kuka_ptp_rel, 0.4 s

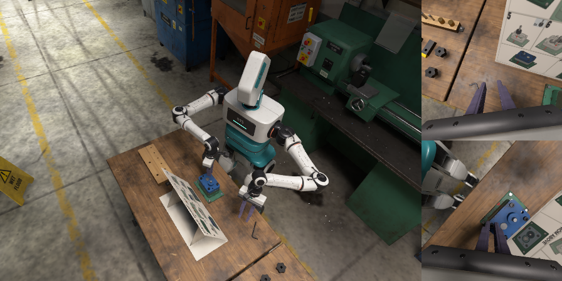R joints 90 11 -84 96 -89 96 -27, 403 17 978, 0 0 -100, 92 38 0, 12. L joints 82 68 -73 115 -106 90 58, 487 341 1000, 33 8 -94, 22 -98 0, 32. Torso joints 377. Base. Camera 1111 630 2310, -50 -44 -75, -69 72 4

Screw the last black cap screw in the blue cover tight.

R: PTP_REL {A1 0.19, A2 -0.04, A3 -0.23, A4 0.09, A5 0.21, A6 -0.27, A7 51.51}
R: GRIP(7.9)
